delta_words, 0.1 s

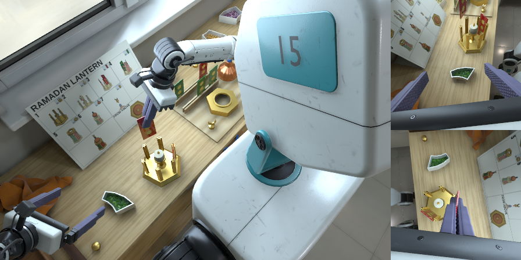R -154 729 457, -35 91 -21, -53 0 85, 2. L -312 735 208, 25 74 62, 93 0 -37, 128. Base. Camera 978, 0 86 51, 100 0 0

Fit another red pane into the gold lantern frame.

R down 14 near 1 close 2 B500500500
